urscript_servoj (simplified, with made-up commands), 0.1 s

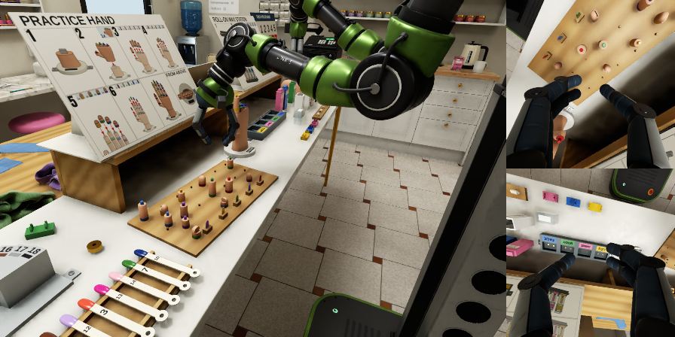R joints 13 7 117 -34 -99 -134, 482 -374 272, -1 0 -100, -31 95 0, 45, tips 0 -31 146, 12 31 147, -12 31 147. L joints -22 7 94 -33 -80 -123, 532 106 140, -2 0 -100, 81 59 -2, 27, tips 0 22 146, 12 -21 147, -12 -21 147. Torso joints 814. Base. Camera 171 727 433, 34 -82 -46, -92 -40 4
right: servoj([0.2204, 0.1206, 2.0385, -0.5951, -1.7287, -2.3349])
right: rq_move(164)
right: set_thumb([0.000, -0.031, 0.146])
right: set_index([0.012, 0.031, 0.147])
right: set_middle([-0.012, 0.031, 0.147])
left: servoj([-0.3757, 0.1233, 1.6352, -0.5784, -1.3894, -2.1470])
left: rq_move(201)
left: set_thumb([0.000, 0.022, 0.146])
left: set_index([0.012, -0.021, 0.147])
left: set_middle([-0.012, -0.021, 0.147])
set_torso([0.814])
set_base([0.000, 0.000, 0.0000])

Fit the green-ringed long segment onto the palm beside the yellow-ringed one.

right: servoj([0.2202, 0.1208, 2.0375, -0.5956, -1.7280, -2.3346])
right: set_index([0.012, 0.030, 0.147])
right: set_middle([-0.012, 0.030, 0.147])
left: servoj([-0.2836, 0.0563, 1.6267, -0.5947, -1.3230, -2.0869])
left: set_index([0.012, -0.022, 0.146])
set_base([0.000, 0.000, 0.0001])
